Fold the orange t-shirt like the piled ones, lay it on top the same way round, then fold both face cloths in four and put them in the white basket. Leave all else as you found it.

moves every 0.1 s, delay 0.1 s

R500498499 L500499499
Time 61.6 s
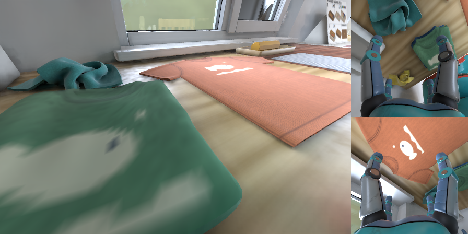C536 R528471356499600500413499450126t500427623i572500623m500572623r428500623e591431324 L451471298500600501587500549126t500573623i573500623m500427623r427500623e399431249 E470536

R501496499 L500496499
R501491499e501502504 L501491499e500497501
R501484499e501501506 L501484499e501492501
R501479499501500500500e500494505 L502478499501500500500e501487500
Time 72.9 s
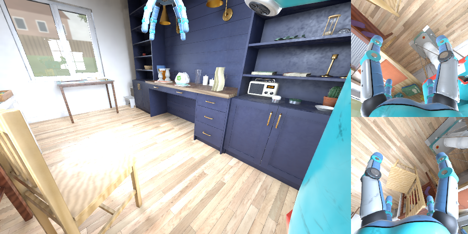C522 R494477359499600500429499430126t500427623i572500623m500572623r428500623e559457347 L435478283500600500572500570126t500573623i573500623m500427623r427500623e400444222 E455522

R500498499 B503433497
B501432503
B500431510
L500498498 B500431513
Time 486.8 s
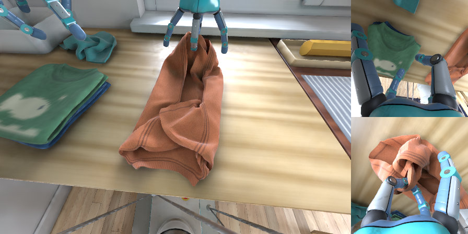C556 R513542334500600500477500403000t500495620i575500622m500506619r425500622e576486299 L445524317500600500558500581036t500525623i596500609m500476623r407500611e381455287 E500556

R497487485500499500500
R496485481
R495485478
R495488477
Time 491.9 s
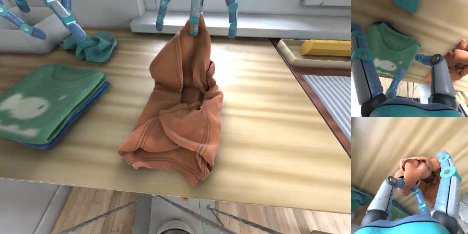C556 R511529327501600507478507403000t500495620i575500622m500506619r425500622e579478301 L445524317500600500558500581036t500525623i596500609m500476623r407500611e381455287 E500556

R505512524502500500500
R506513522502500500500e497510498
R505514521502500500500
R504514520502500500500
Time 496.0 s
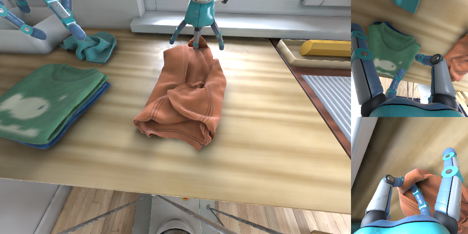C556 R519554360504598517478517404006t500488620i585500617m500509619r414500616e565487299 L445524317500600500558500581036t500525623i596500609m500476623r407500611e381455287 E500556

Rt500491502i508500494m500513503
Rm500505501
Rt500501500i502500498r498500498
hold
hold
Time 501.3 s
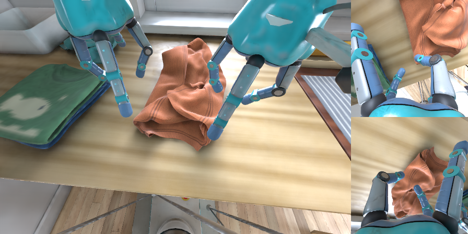C556 R524540289495600505416493553032t500477623i595500610m500523623r403500608e599493291 L478538298507600501597493524033t500523623i596500609m500477623r407500611e404466300 E500556

R494522492499507500500 L508525488501508500500e512517502
R496517494500505500500 L505521490500506500500
R496511495500503500500 L504514493500505500500
R498506497500502500500 L502507496
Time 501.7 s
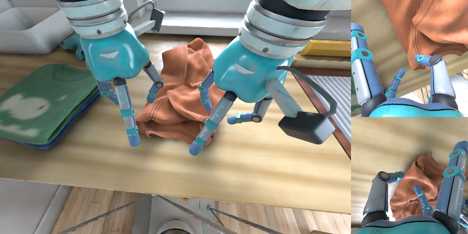C556 R521549286495600504421493561032t500477623i595500610m500523623r403500608e596501288 L482548293507600500599493513033t500523623i596500609m500477623r407500611e409474301 E500556

hold
hold
hold
R500500499 L500500499
R500502499 L500502499
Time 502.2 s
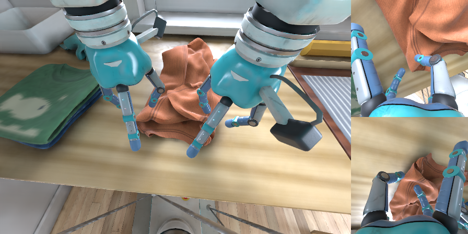C556 R521550286495600504422493562032t500477623i595500610m500523623r403500608e596502288 L482549293507600500599493511033t500523623i596500609m500477623r407500611e410475301 E500556

R499504499 L500504499
R499505499 L500506499
R499507500 L500507499
R499508500 L500508499
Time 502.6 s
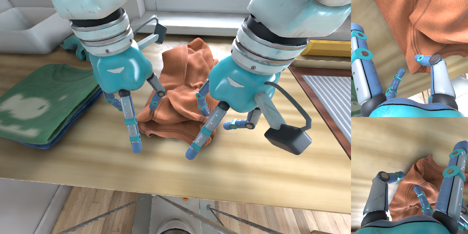C556 R520553286495600504422493562032t500477623i595500610m500523623r403500608e595503287 L482552292507600500599493511033t500523623i596500609m500477623r407500611e410477301 E500556

R499507499 L500507500
R499506499 L500506500
R500505500 L500505499
R500503500 L500503499
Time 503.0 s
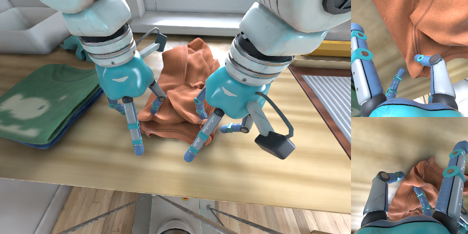C556 R520556286495600504422493562032t500477623i595500610m500523623r403500608e595505286 L482555293507600500599493511033t500523623i596500609m500477623r407500611e410479300 E500556

R500501499 L500501499501500500500
hold
hold
hold
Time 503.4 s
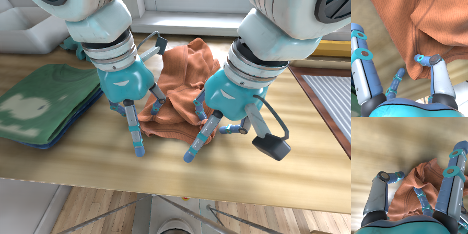C556 R520557286495600505422493562032t500477623i595500610m500523623r403500608e595505286 L482556293507600501599493511033t500523623i596500609m500477623r407500611e410480300 E500556

hold
R500500500m500501499 L500500500
hold
R500500499 L500501499
R500500499 L500501499
R500500499
Rm500500501
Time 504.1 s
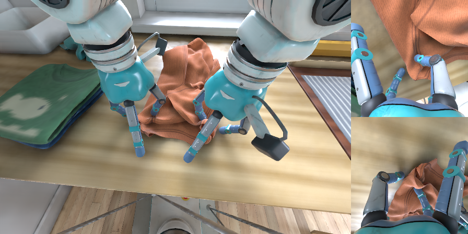C556 R520557286495600505422493562032t500477623i595500610m500523622r403500608e595505286 L482557293507600501599493511032t500523623i596500609m500477623r407500611e410480300 E500556

R500500499
hold
Lt500501501
hold
Rm500501501 Lm500499500
hold
R500500500t500502499i501500499m500497499r501500501 Lt500498499m500503499
R500501500t500509497i499500500m500488495r503500503 Lt500493497i497500502m500510496r499500499
Rt500503499i501500499m500495499r501500501 L500501499t500488495i495500504m500517493r501500501
R500500499500500500500t500508497i499500500m500487495r502500502 Lt500487494i495500504m500519491r504500503
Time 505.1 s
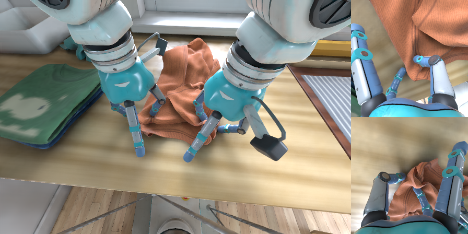C556 R520558286495600505422493562022t500482621i593500611m500517621r404500609e595505286 L482557293507600501599493511023t500518621i594500610m500483621r407500612e410480300 E500556

Rt500513493i498500502m500481490r504500503 Lt500493497i495500504m500510496r505500504
R500500499t500510495i496500503m500485492r507500505 L500499500t500499501i495500504m500500501r505500504
Rt500503500i495500503m500496499 L501499500t500502503i494500504m500495504r505500504
R500500500t500498503i496500503m500503504r505500504 L501500500t500503503i494500504m500495504r502500502
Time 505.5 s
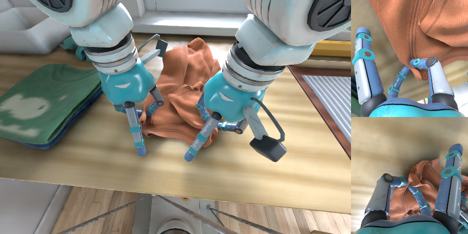C556 R520558286495600505422493562001t500491617i589500614m500505615r410500614e595506286 L482557293507600501599493511005t500511619i589500615m500493617r412500616e411481300 E500556

R500500500t500497503i494500504m500505504r506500504 Li494500504m500496503r499500500
R500501500t500498502m500505504 Lt500502502i498500502m500498502r497500498
Ri499500500r503500502 L500501499i502500499m500498502r496500497
Rt500499502i502500498m500504504 Lt500503502i504500497r496500497
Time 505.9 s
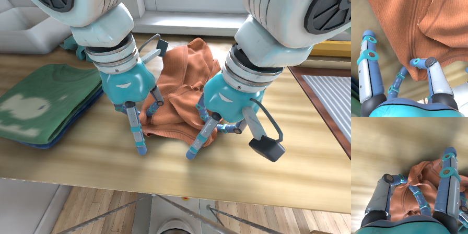C556 R520559286495600505422493562005t500488620i583500618m500507618r416500618e595506285 L482557293507600501599493511009t500510620i584500618m500488621r412500616e411481300 E500556

Rm500505504r498500498 Lt500504503i505500496m500498501r496500497
Rt500498502i504500497m500506504r496500497 Li505500496
Rt500497501i504500498r495500497 L500500500t500505503i504500497r497500497
Rt500495502i506500496m500509504r493500495 Lt500507503i505500496m500496501r497500497
